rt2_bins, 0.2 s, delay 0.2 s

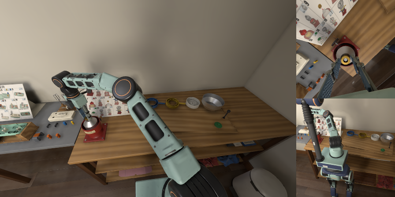R 485 481 203, 0 0 -100, -53 -85 0, 42. Base. Camera 3 126 760, 74 -8 -67, -11 -99 0

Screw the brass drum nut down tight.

0 128 128 128 128 128 206 251 128 128 128
